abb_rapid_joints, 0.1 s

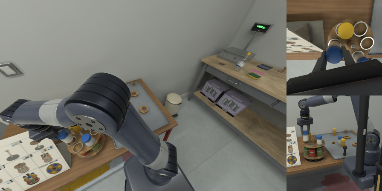R joints -53 32 73 -4 71 40, 371 394 223, 9 2 -100, 25 -97 0, 41. Torso joints 501. Base. Camera 13 119 708, 63 -32 -71, -45 -89 0
MoveAbsJ [-53.2,32.0,72.7,-3.7,71.3,39.9], vmax, fine, tool0;
g_MoveTo 41.2;
Set_torso [500.5];
Set_base [0.0,0.0,0.0];

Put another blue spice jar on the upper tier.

MoveAbsJ [-53.1,32.4,73.7,-3.7,69.8,39.9], vmax, fine, tool0;
g_MoveTo 32.5;
